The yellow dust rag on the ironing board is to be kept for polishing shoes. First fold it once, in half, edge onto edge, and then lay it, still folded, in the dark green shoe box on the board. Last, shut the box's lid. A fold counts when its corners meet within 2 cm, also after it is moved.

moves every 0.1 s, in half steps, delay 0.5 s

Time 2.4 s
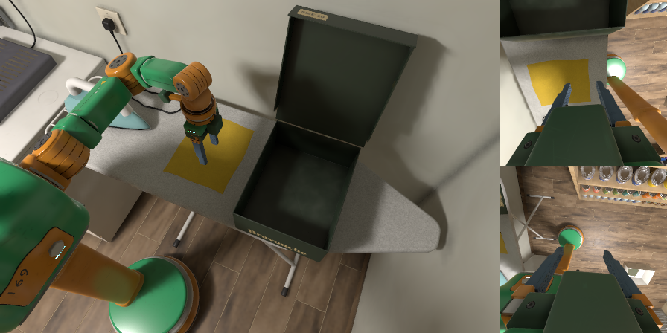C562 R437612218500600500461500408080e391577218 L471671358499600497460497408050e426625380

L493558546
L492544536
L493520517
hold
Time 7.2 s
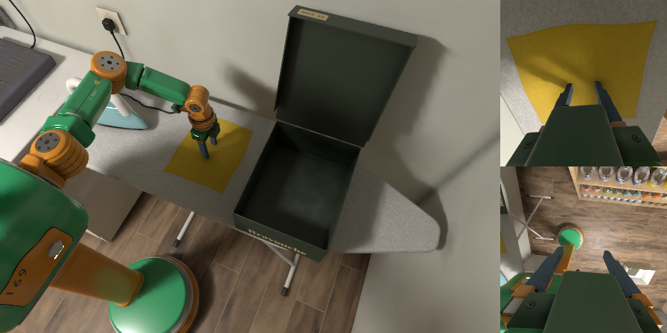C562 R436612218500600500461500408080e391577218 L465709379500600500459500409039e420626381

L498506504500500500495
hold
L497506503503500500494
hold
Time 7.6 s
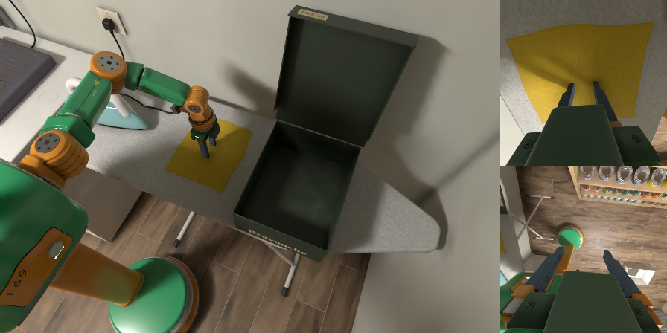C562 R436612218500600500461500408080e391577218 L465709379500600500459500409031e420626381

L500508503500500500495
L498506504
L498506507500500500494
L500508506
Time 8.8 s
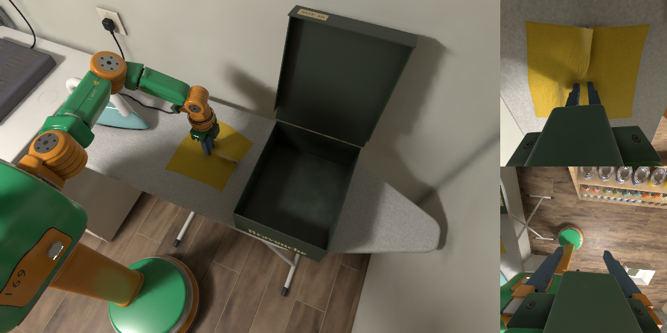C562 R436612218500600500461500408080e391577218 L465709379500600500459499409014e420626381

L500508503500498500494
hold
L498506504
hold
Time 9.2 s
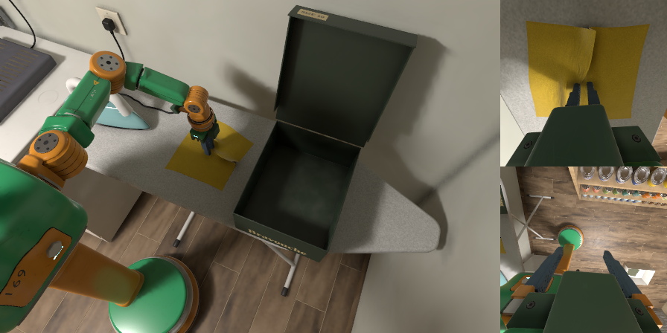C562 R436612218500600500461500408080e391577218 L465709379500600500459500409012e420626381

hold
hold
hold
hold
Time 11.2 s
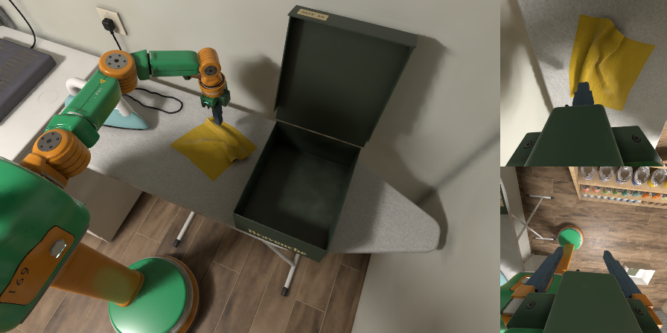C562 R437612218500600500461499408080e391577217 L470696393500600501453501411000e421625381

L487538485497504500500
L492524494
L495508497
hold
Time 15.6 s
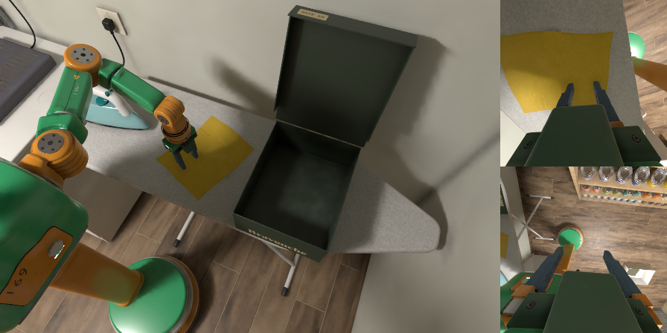C562 R436612218500600500461500408080e391577218 L453700366500600499432499427038e408622382

L499500501
hold
L497502500
L501518504
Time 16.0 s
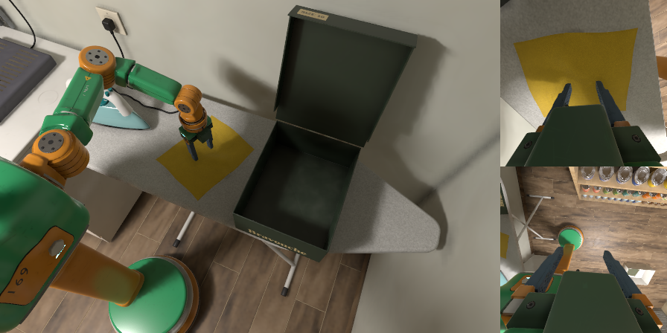C562 R437612218500600500461500408080e391577218 L462702374499600499428499430048e416623382

L502532509
L501526507
L497512503
L497504500
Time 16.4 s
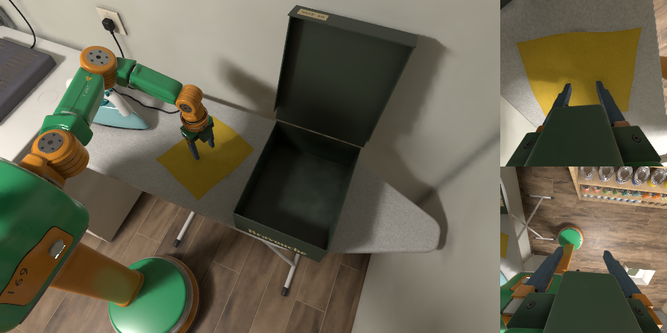C562 R436612218500600500461500408080e391577218 L462702374500600500428500430048e416623382

L496504498
L499504499
L499504499
hold
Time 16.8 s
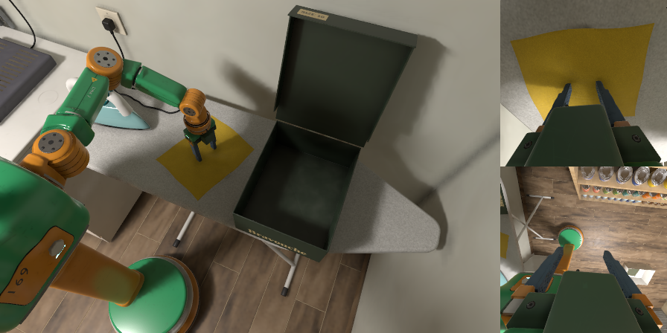C562 R437612218500600500461500408080e391577218 L463707376499600500429499430048e418624382

L497500500
hold
hold
hold
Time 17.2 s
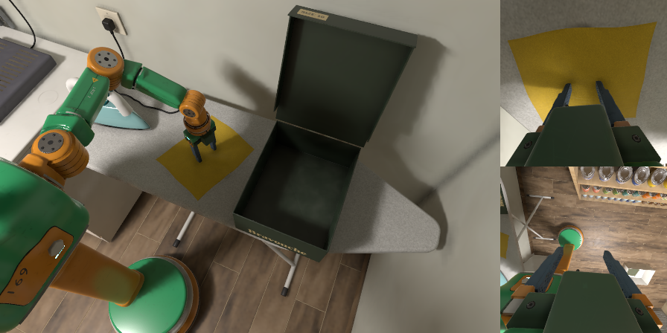C562 R436612218500600500461500408080e391577218 L463708376500600500429500430048e419624382

L497502500
L497504500
hold
L497506500
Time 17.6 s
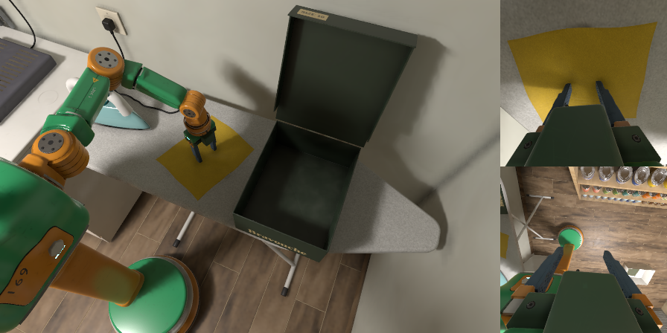C562 R436612218500600500461500408080e391577218 L463708376500600500429500430048e419624382

hold
L497504500
hold
hold
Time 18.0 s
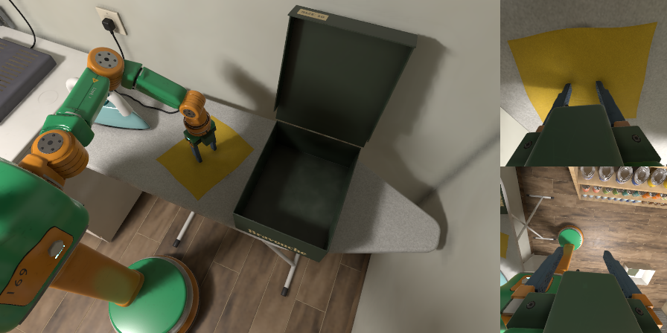C562 R436612218500600500461500408080e391577218 L463709376500600500429500430048e419624382

hold
L497504500500502500497
hold
L497506500500500500495
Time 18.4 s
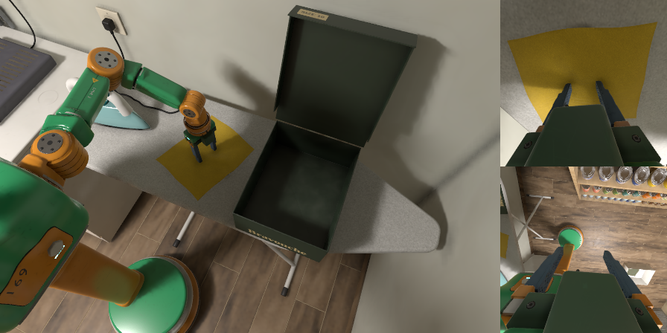C562 R436612218500600500461500408080e391577218 L463709376500600500429500430048e419624382

L496506501
L497504503500500500493
L499504501
L499506501500500500495
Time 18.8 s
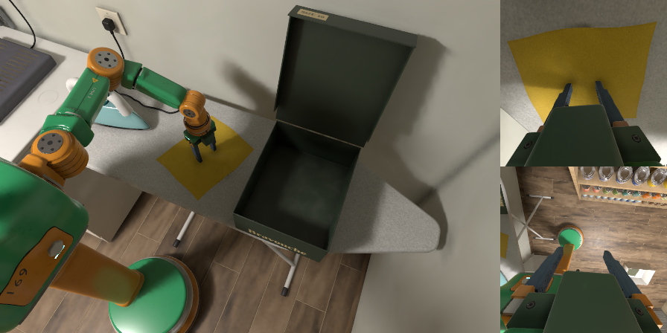C562 R436612218500600500461500408080e391577218 L463709376500600500428500431045e419624382

hold
L499504501500500500494
hold
L499506501500500500495
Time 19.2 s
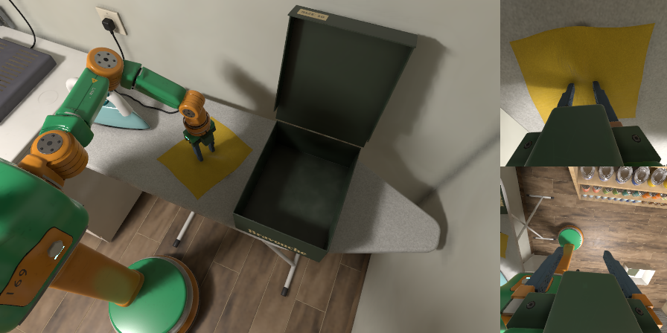C562 R436612218500600500461500408080e391577218 L462709376500600499428500431035e419624382

hold
L497504500500500500493
hold
L500506500
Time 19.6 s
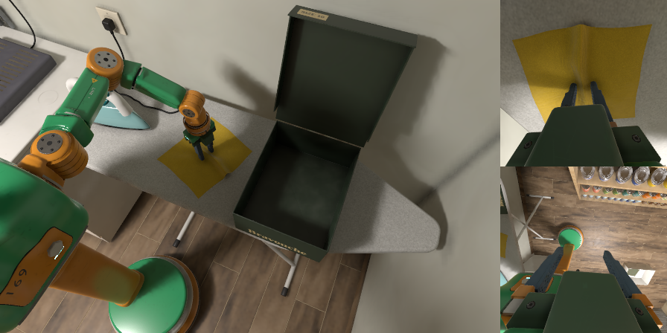C562 R436612218500600500461500408080e391577218 L462709376500600499428500431026e419624382

hold
hold
hold
L500504500500500500493
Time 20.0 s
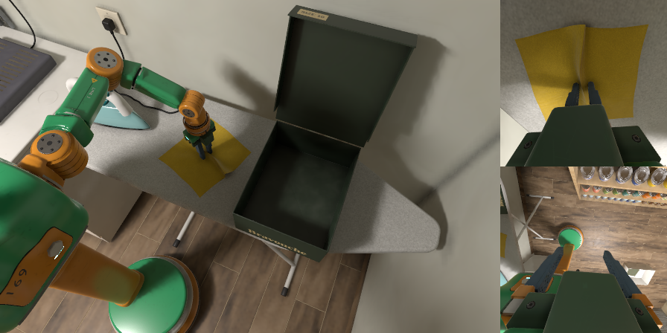C562 R436612218500600500461500408080e391577218 L462709376500600499428500431016e419624382

L499504501
L497504503500500500497
L499504501
L500502500500500500497
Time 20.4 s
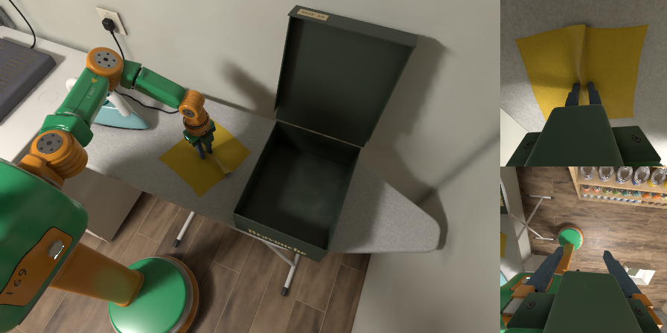C562 R436612218500600500461500408080e391577218 L462709376500600499428500431016e419624382

L497502500
hold
L499504501
hold
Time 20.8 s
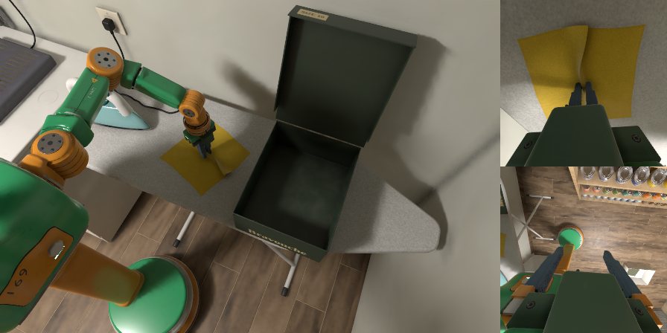C562 R436612218500600500461500408080e391577218 L462709376500600499428500431007e419624382

L497502500
hold
hold
hold
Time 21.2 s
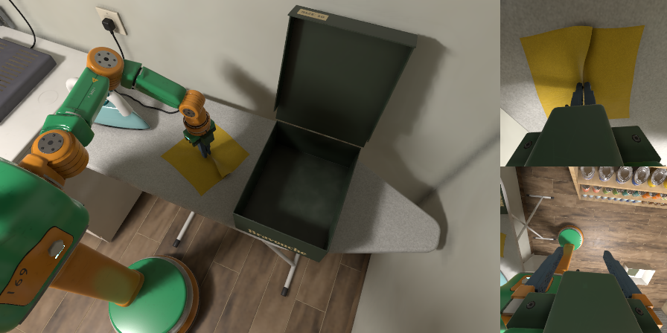C562 R436612218500600500461500408080e391577218 L462709376500600499428499431002e419624382

L513478518
L535456536501498501500
L555446553
L566446562
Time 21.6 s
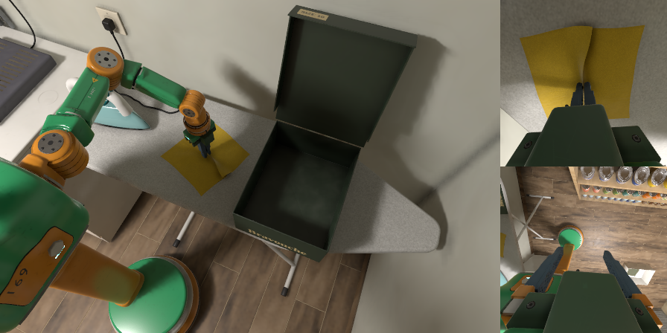C562 R436612218500600500461500408080e391577218 L462708376500600499428499431002e419624382

L560456556
L546468540500500497500
L509478508
L472488474
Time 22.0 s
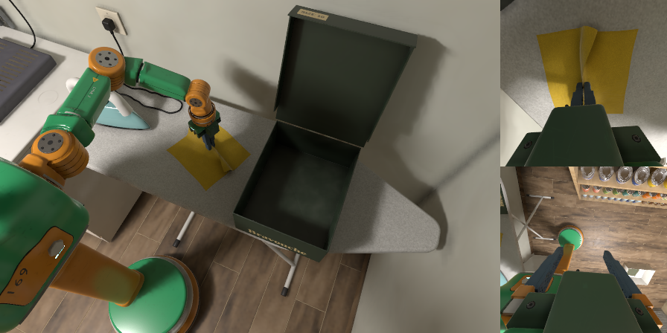C562 R436612218500600500461500408080e391577218 L470701383499600500429499430002e423624381

L436496442
L411502421503500500500e415502516
L403504412
L404504409
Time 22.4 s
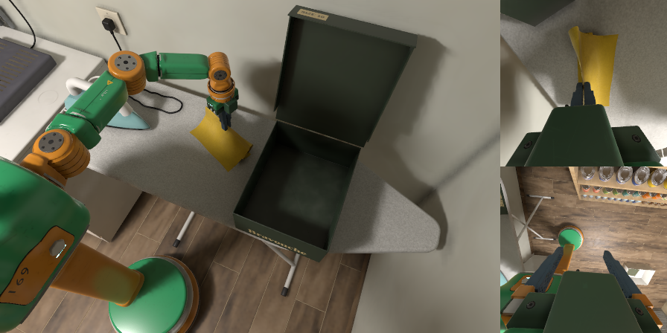C562 R437612218500600500461500408080e391577217 L479694392499600499429499430002e432624378

L408508411
L422520424494500505500e463498498
L438534442491500511500e485506498
L454542458488500513500
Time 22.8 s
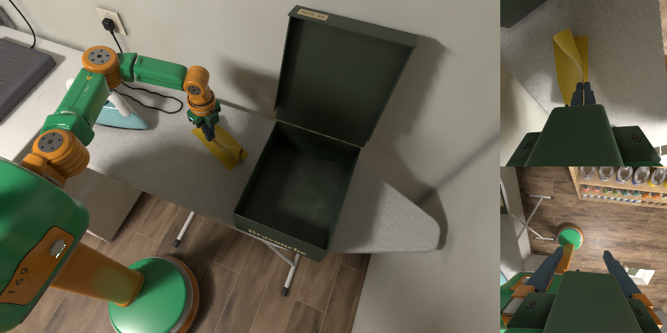C562 R436612218500600500461500408080e391577218 L462694376501600502428502430002e413623382

L467544468486500515500
L476538479488500511500
L484526488493500507500
L491512492
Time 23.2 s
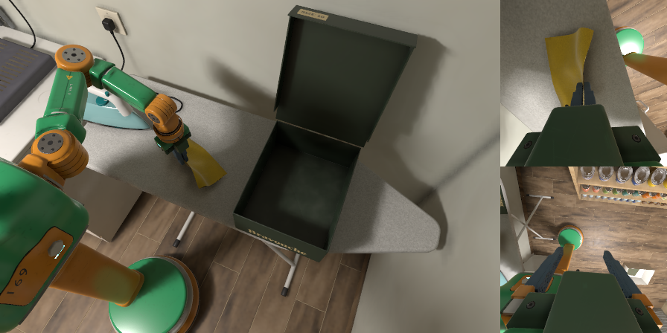C562 R436612218500600500461500408080e392577218 L446698360498600499428498430002e404622382

hold
hold
L497500500
L499494499
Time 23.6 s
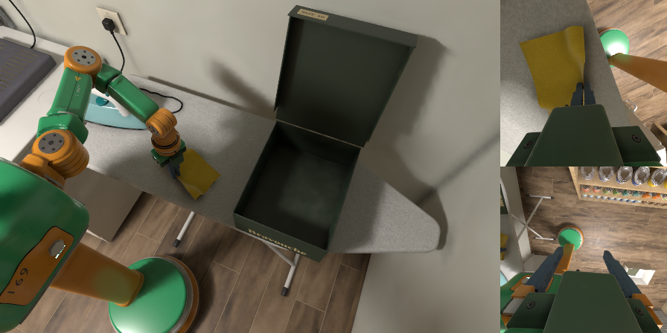C562 R436612218500600500461500408080e391577218 L441706355490599491429487431002e407623382

L501472499
L506450498503500497500
L510438496504496496500e484498500
L516432497504490496500e490504501
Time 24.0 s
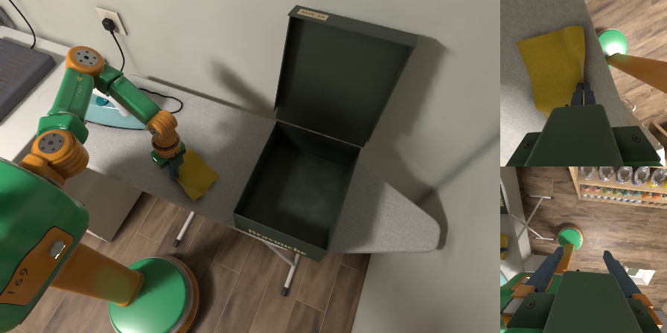C562 R436612218500600500461500408080e391577218 L440706355490599491429486431002e407623382

L524430494506482495500
L530430492506472495500
L537434491506460495500
L545440490506450495500
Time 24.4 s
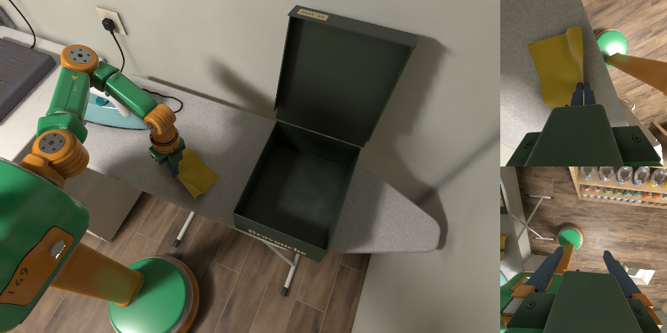C562 R436612218500600500461500408080e391577218 L442699355491599492429488430002e406622382

L550450490506438495500
L552460489504430496500
L553468491503424497500
L553474493501420499500
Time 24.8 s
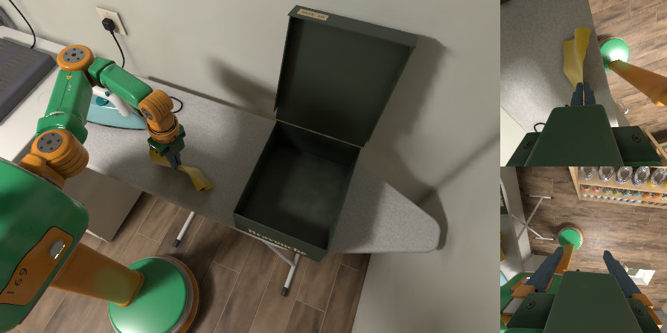C562 R436612218500600500461500408080e391577218 L449682354496600496445495417002e408622382

L551480495501420499500
L550486496501420499500
L550492496501420499500
L550496499503422497500
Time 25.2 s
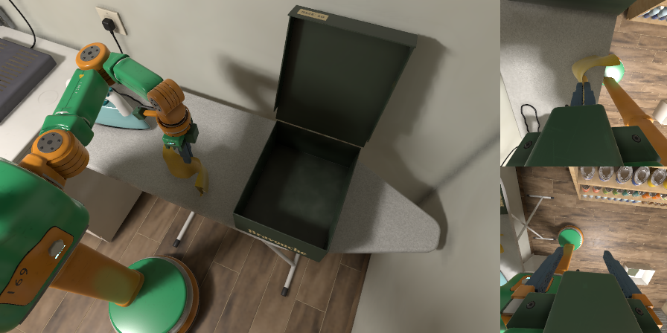C562 R436612218500600500461500408080e391577218 L459674352499600499485499401002e417621382

L550496499502422496500
L544498498500428497500
L527498500500456497500
L508498501500484497500
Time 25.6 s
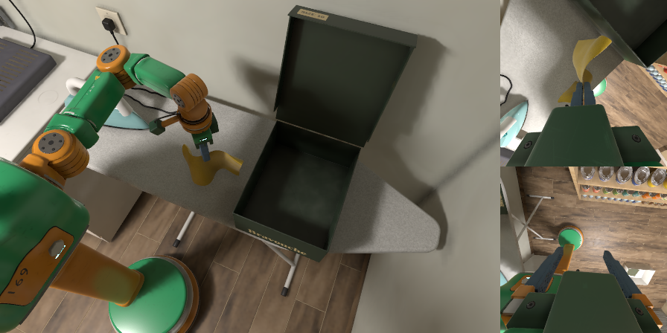C562 R436612218500600500461500408080e391577218 L472670352498600500550501413002e431620378

hold
hold
hold
hold
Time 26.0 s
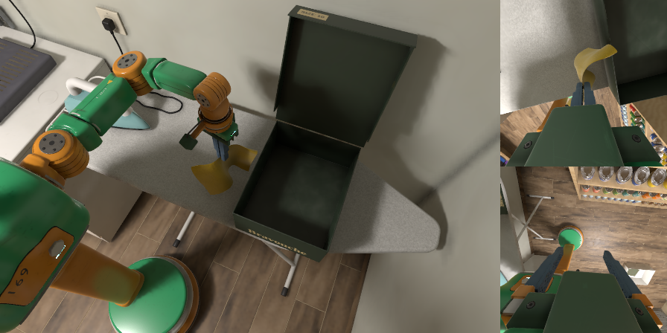C562 R436612218500600500461500408080e391577218 L481670352499600500583501444002e438621375

hold
hold
L496500498
hold
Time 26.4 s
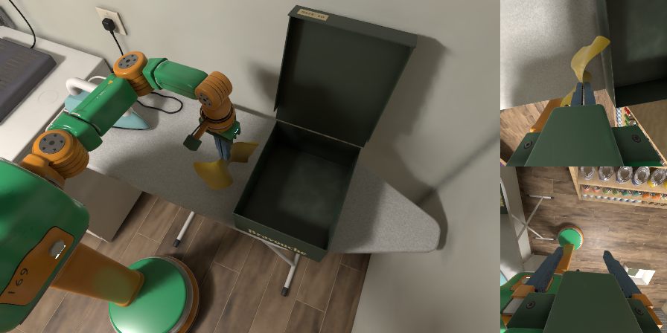C562 R436612218500600500461500408080e391577218 L482669352500600500585500447002e438621375

hold
hold
hold
hold
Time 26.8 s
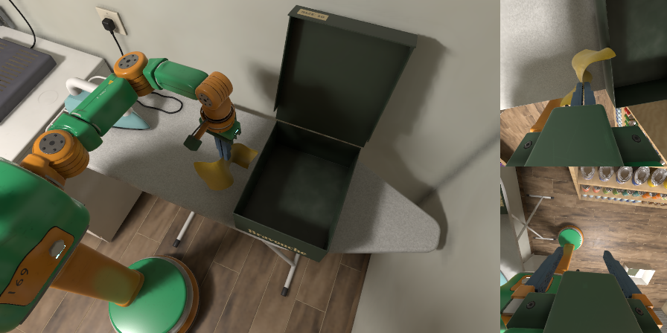C562 R436612218500600500461500408080e391577218 L482670352500600500585500447002e438621375

hold
hold
R496500498
hold
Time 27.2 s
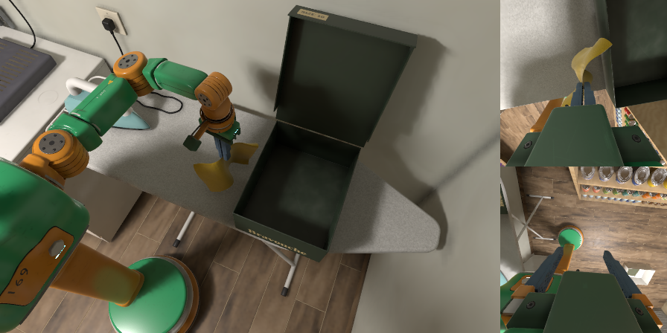C562 R436612218500600500461500408080e391577218 L482670352500600500585500447002e438621375

hold
hold
hold
hold
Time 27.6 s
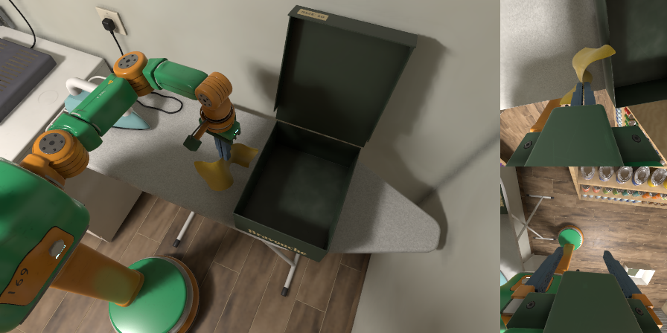C562 R436612218500600500461500408080e391577218 L482670352500600500585500447002e438621375

hold
hold
hold
hold
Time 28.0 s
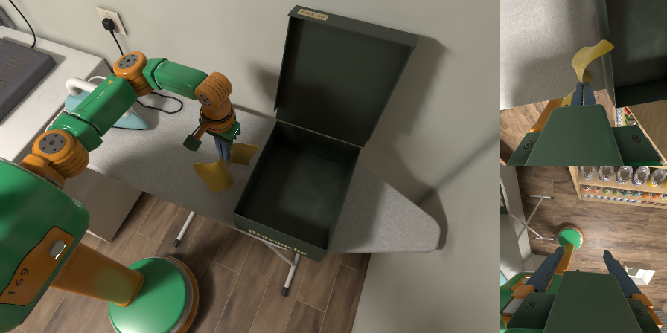C562 R436612218500600500461500408080e391577218 L482670352500600500585500447002e438621375

hold
L500498500500496500500
L513498499500474500500
L529500496500450500500
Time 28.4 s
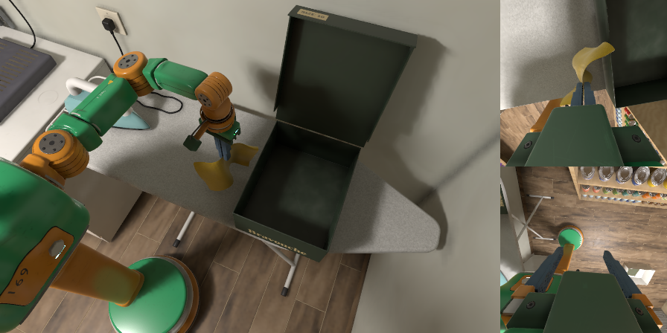C562 R436612218500600500461500408080e391577218 L482670352500600500585500447002e438621375

L539502492501446499500
L543502491501454499500
Re503500500 L546504486500468500500e539496468
L549508480500484500500
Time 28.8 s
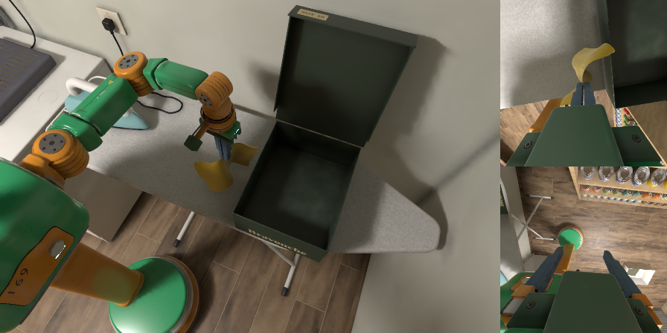C562 R436612218500600500461500408080e391577218 L483669352500600500589500454002e439621374

L554512476500504497500
L554520474500520497500
L553524475500528497500
L547526477500530497500
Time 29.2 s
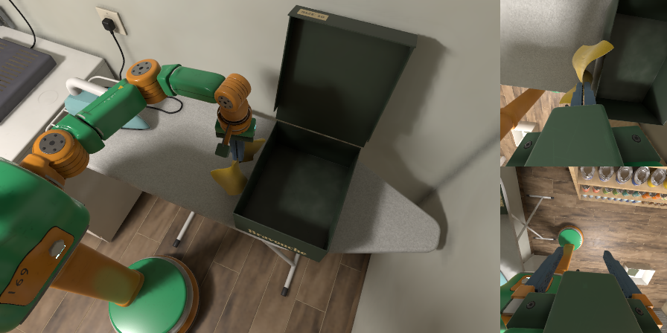C562 R436612218500600500461500408080e391577218 L493670350498600500599502486002e447621368

L529516485500522497500
hold
hold
hold
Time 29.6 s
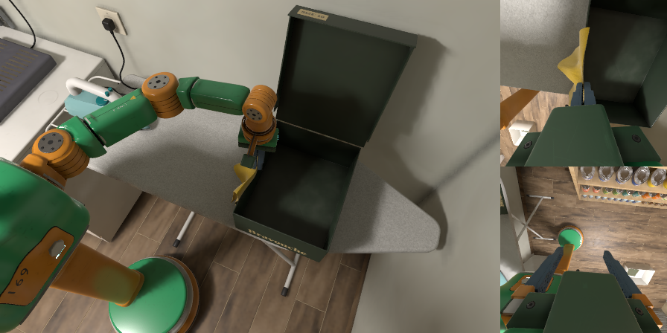C562 R436612218500600500461500408080e391577217 L505674345498600500597502476002e457622358

L496500498
hold
hold
hold
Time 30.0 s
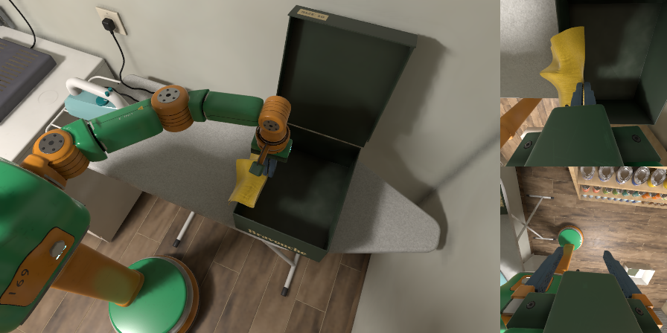C562 R436612218500600500461500408080e391577217 L509676344499600501594501467002e459622353

hold
hold
hold
hold
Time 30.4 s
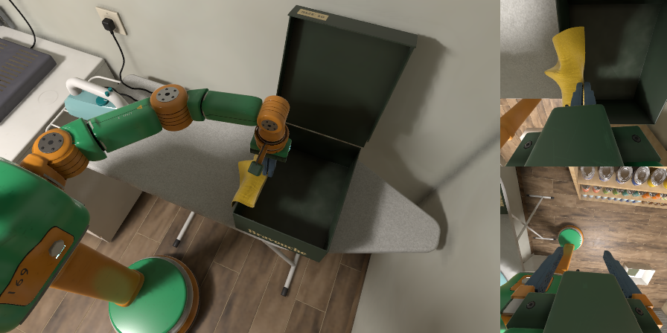C562 R436612218500600500461500408080e391577217 L509676344499600501594501467002e459622353

hold
hold
hold
hold
